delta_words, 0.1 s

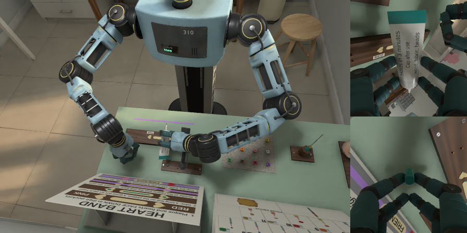R -264 796 310, 1 100 0, 59 0 81, 9, tips 19 -11 131, 19 14 131, -19 8 130, -19 -7 131. L -111 753 353, -65 60 47, -74 -64 -21, 33, tips 19 24 131, 19 -25 132, -19 -21 131, -19 22 131. Base. Camera 862, -9 86 50, 99 10 0

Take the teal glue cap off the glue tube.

R left 6 down 33 near 3 cw 2 tipleft 2 close 9t500503499i501497499m500499499r500502499 L left 4 away 9 tipnear 22 cw 12 tipleft 13 close 15t500498499i500505499m500502499r501497499 B500500500
